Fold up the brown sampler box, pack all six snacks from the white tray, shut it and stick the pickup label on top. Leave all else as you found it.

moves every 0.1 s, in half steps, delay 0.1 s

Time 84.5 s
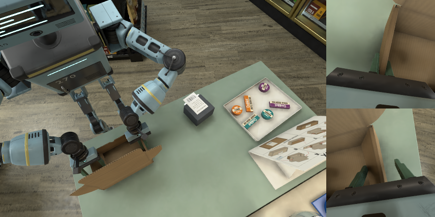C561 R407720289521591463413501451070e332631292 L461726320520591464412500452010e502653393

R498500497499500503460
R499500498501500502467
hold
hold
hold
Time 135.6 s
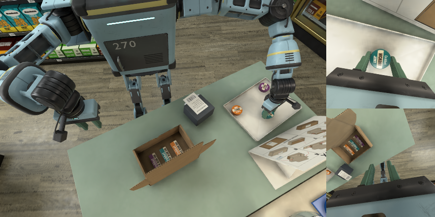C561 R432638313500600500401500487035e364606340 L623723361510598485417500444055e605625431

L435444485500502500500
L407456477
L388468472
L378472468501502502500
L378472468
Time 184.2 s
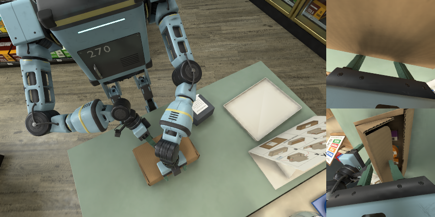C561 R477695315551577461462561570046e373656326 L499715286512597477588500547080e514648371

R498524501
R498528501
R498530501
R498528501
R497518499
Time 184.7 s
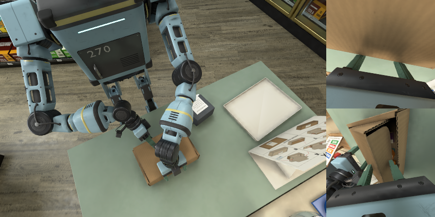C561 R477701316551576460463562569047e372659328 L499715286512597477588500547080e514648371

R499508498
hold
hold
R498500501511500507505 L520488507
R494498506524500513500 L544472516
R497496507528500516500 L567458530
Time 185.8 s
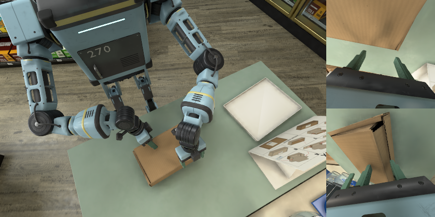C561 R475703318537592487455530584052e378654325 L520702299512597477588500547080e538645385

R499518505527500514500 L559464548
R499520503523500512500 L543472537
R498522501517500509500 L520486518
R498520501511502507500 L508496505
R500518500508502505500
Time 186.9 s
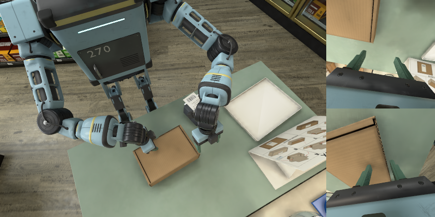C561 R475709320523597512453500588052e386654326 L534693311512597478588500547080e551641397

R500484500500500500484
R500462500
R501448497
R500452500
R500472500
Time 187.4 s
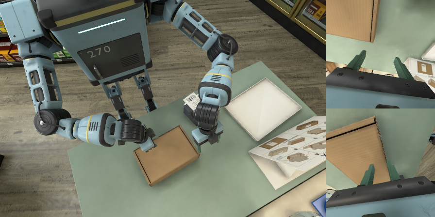C561 R474701319523597512453501588036e386651324 L534693310512597477588500547080e551641397

R500490500
R500500500
hold
B500500501
B498499507
B495498518
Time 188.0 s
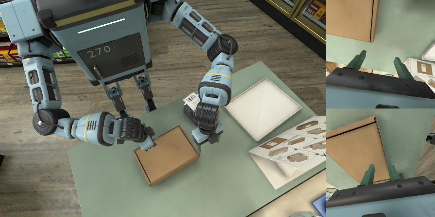C561 R475699320523597512453500588036e386650324 L534693311512597478588500547080e551641397

B491497532
B488496544
B485494555
B483493563
B481493569
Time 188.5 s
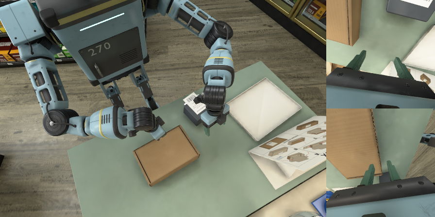C561 R486699333521597515439500580036e395650323 L546693334516597480579500561080e550641418

B480492572
B480492574
B481492573
L499500498 B482492569
B483493563
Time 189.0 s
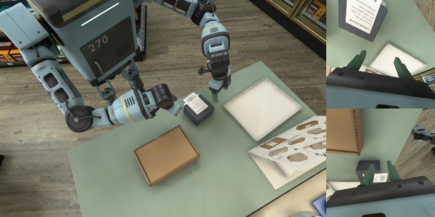C561 R499699360516597520420500560036e415650326 L557693377521597485560500580080e537641459

B485494555
B488496545
B491497533
B495498520
B498499508
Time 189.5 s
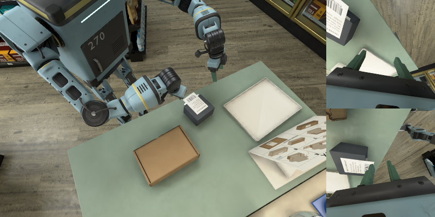C561 R503699379512597523411500545036e428650331 L557693406523597488545500589080e522641485

hold
hold
hold
hold
hold
R501502502497502499500
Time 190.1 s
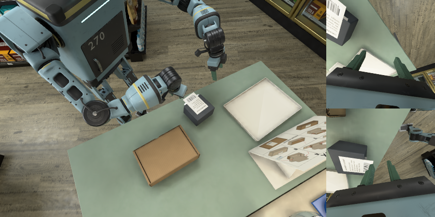C561 R504699379512597523410500544036e429650331 L557693407523597489544500590080e521641487

R507506508487508489500
R514508515472516477500
R519512524456526466500
R525514530445532458500
R526512531442534453500
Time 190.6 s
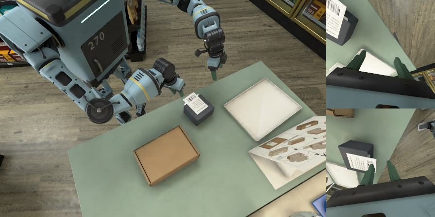C561 R507701383532595495421530554036e431650334 L557693407523597489544500590080e521641487

R525508534441536452500e560488585
R520506533441536452500e578462607
R520502530442534453500e573460629
R514500524454528462500e548480623
R508494514472516477500
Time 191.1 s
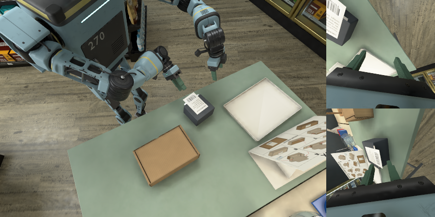C561 R513704392556555438463583541036e447646359 L557693407523597489544500590080e521641487

R500498504490506492500
hold
hold
R500500500
R502500499501500502503
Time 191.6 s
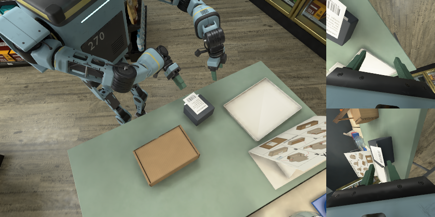C561 R513703393556546431471589536036e449646369 L557693407523597489544500590080e521641487

R509502488505500501500e506486490
R518504475508498502500e507474480
R519508473505498501500e503484482
R516512476503500501500e499496491
R515516482
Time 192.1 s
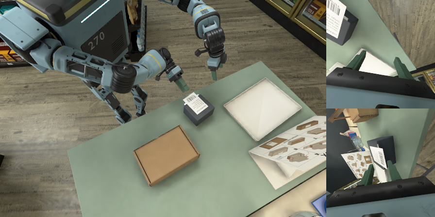C561 R517704388556550434470587539039e450642366 L557693407523597489544500590080e521641487

R516514481
R515514482
R513512483
R508508490
hold
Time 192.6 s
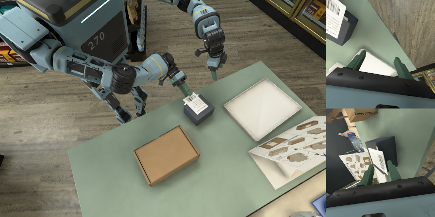C561 R521708383556550434470587540039e450643366 L557693407523597489544500590080e521641487

hold
R500500500500500500461
hold
hold
hold
hold
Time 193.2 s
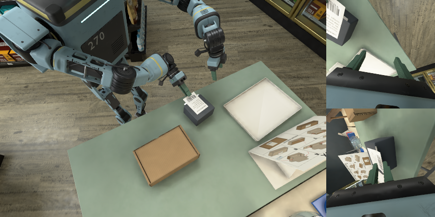C561 R520708384556550434469586540008e449644366 L557693407523597489544500590080e521641487

hold
hold
R504508495503500501500
hold
hold
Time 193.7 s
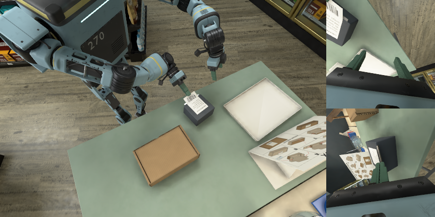C561 R520707384556549433470587539000e450643366 L557693407523597489544500590080e521641487

R502490499
R499472503
R493456509
R488444514e515452491
R485436518e518444494
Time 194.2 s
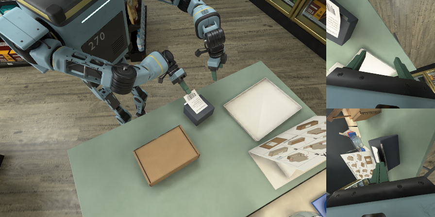C561 R520702384556550434470587540000e450640364 L558693406523597489544500590080e521641487

R483430515e513446490
R474424492500502500500e509432472
R462420464e505410457
R451424438497504499500e494398443
R445426419496506498500e481398437
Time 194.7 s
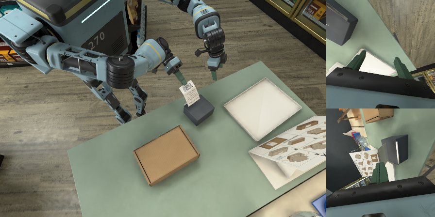C561 R513682384556550434470587540000e453621357 L557693407523597489544500590080e521642487

R442430411497506499500e471394436
R443428408497506499500e460400433
R441430409497506499500e448422429
R442430407497506499500e436434424
R443440404497506499500e427444425
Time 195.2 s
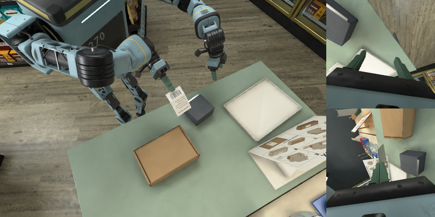C561 R498662361554547430473588539000e444595339 L557693407523597489544500590080e521642487

R446458397496506498500e424458427
R459498396496506498500
R474542399497506499500
R491576410497506499500e469556456
R501596425497504499500
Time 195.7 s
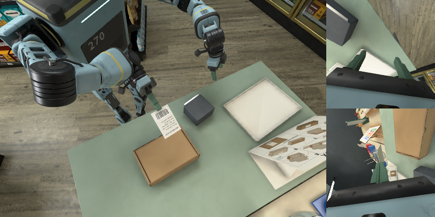C561 R485658334551545427476589538000e426588320 L557693407523597489544500590080e521642487

R505604434497502499500
R506600440497502499500
R505580453
R503556466
R501528483
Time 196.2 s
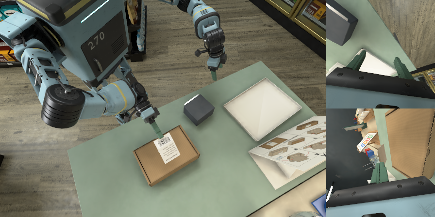C561 R486683316549543424478590537000e424606314 L557693407523597489544500590080e521641487

R501510497
hold
R501500502
R500502500
R500512500e508504505
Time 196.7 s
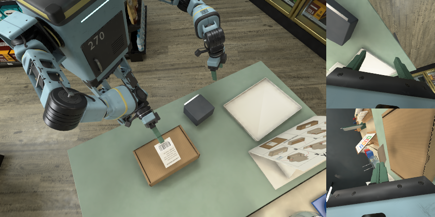C561 R487687314550543424478590537000e424609314 L557693407523597489544500590080e521641487

R500522500
R499528503
R498530504
R495528508
R493528511
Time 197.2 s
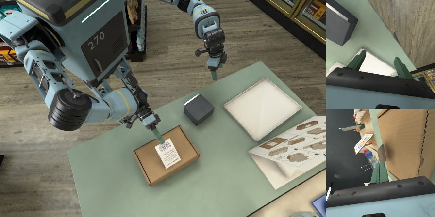C561 R486692314550543424478590537000e426612315 L557693407523597489544500590080e521641487

R494526513
R492524514
R491524512
R493528511
R495528508
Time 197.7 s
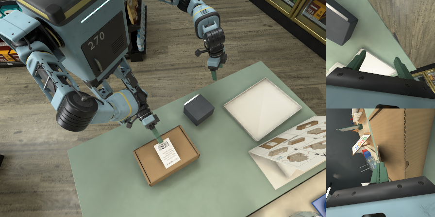C561 R484700317550543424478590537000e427618317 L557693407523597489544500590080e521641487

R499528505
R499516503
hold
R500500500
hold
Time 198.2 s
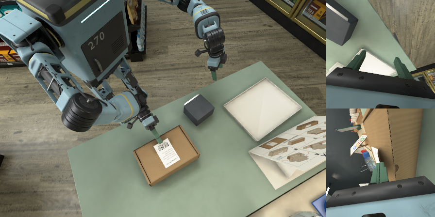C561 R484705319550543424478590537000e428623319 L557693407523597489544500590080e521641487

R500500500499500498512
hold
R500500500500500500500
hold
hold
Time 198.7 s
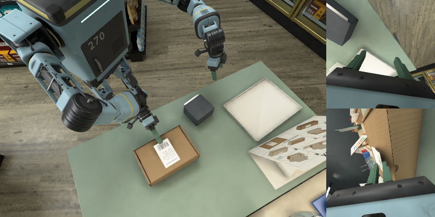C561 R484705319550542424478591536012e428623319 L557693407523597489544500590080e521641487

hold
R499498503
R490492515
R482486529e508492505
R479484536
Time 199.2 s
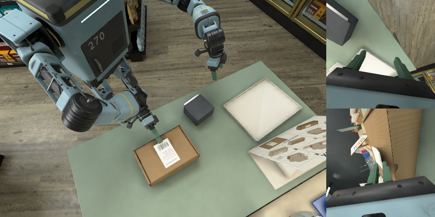C561 R483704320550542424478591536012e428623319 L557693407523597489544500590080e521641487

R483484534
R489492521
hold
hold
R500500500
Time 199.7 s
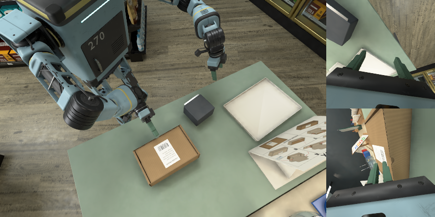C561 R479701326550542424478591536012e430622320 L557693407523597489544500590080e521641487

R502498496504500502496
R512494481517500513500
R521490462534500526500
R528486449548500534500e437434449
R532484444551500535500e428464450
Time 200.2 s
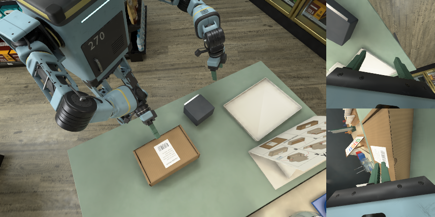C561 R482700322544557431470582548006e425615315 L557693407523597489544500590080e521641487

R537490438539498523500e444494466
R541504431524498513500e476506487
R543512428e500510500
R539520432
R524530455
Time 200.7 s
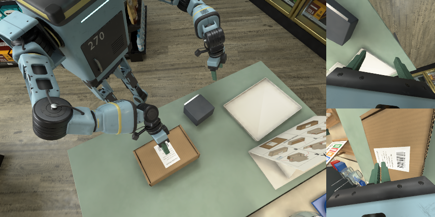C561 R492700304531582452455557569006e415612308 L557693407523597489544500590080e521641487

R513536478
R503534493
R500526500
R500512500
hold
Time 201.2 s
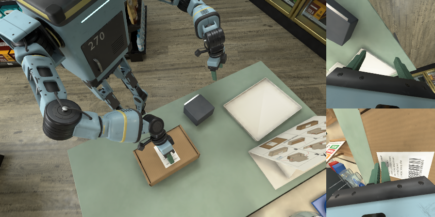C561 R496707298531582452455557569006e418618310 L557693407523597489544500590080e521641487

hold
hold
hold
R500496500
R498486504
R491488520
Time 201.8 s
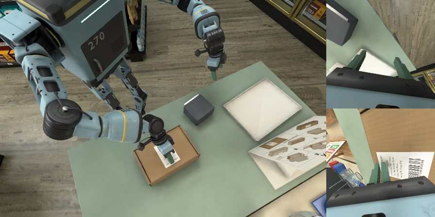C561 R496707298531582452455557569006e417618310 L557693407523597489544500590080e521642487

R482498532
R484512524
R493520509
R501516502
R501506502
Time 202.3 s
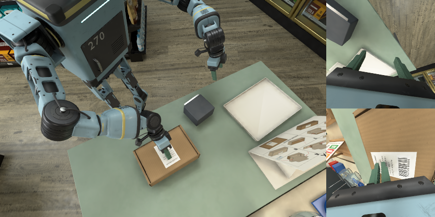C561 R493708303531582452455558569006e416618309 L557693407523597489544500590080e521641487

R500496500
R499486503e502484499
R491488520
R483496534
R484514524
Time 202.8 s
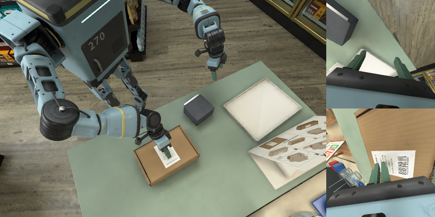C561 R492706304531582452455558569006e416616309 L557693407523597489544500590080e521641487

R495522508
R500516500
R500506500
R500496500
R499486503
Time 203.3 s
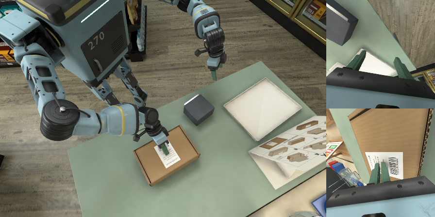C561 R490708308531582451456558568005e416617309 L557693407523597489544500590080e521641487

R491486517
R482496532
R485514525
R496522509
R500516500
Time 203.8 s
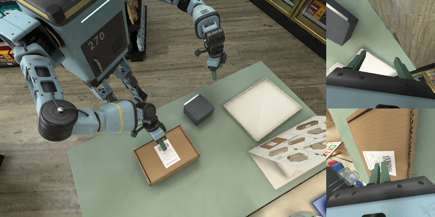C561 R487707312531582452455558569006e416617309 L557693407523597489544500590080e521641487

R500506500501500502500
R502496499
R499484503
R490484518e499484498
R482496532
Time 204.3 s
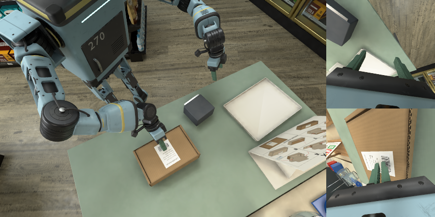C561 R487707313530582452455557569006e416617309 L557693407523597489544500590080e521642487

R487516524
R493526509
R500518500
R500506500
R500494500
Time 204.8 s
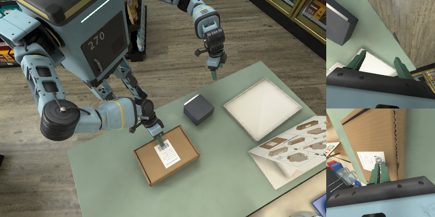C561 R485708317531582451455557569006e416617309 L557693407523597489544500590080e521641487

R500480500
R499460503
R497450507
R496468505
hold
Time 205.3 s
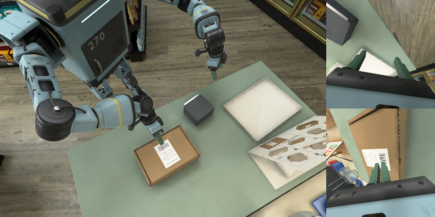C561 R484701318531582452455557569006e415613308 L557693407523597489544500590080e521641487

hold
hold
R495474499500500500540e492478495
R483450494500500500540e477462488
R450450479500500500540e442464474
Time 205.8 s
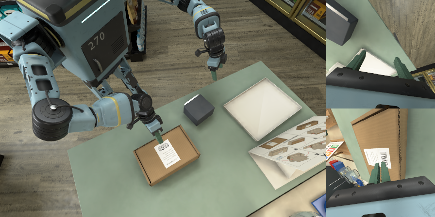C561 R484697318531582452455557569011e414611307 L557693407523597489544500590080e521642487

R414464465500500500540e406476463
R394470456500500500540e375498458
R392466455e362504468
R396470459e358514480
R405468461
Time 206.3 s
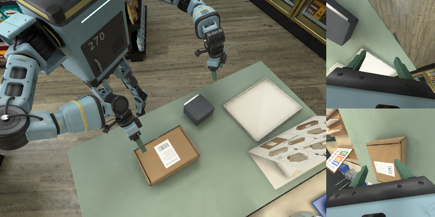C561 R461686309531582452455557569080e387606299 L557693407523597489544500590080e521642487

R420480468
R444484477
R471492487
hold
hold
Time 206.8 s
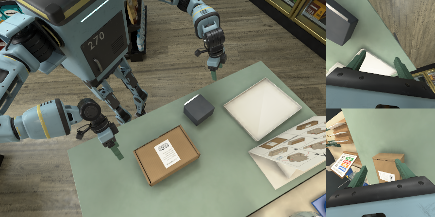C561 R443680302531582452455557569080e360608299 L557693407523597489544500590080e521641487

hold
hold
hold
hold
hold
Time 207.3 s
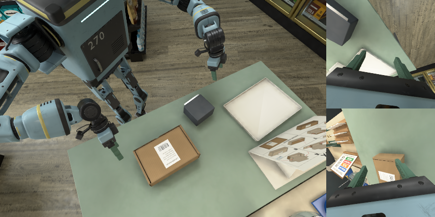C561 R443680302531582452455557569080e360608299 L557693407523597489544500590080e521641487

hold
hold
hold
hold
hold
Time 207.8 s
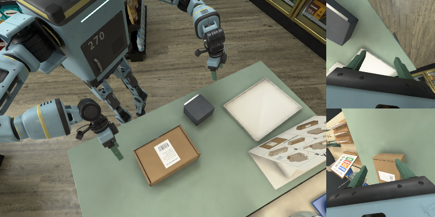C561 R443680302531582452455557569080e360608299 L557693407523597489544500590080e521641487

done
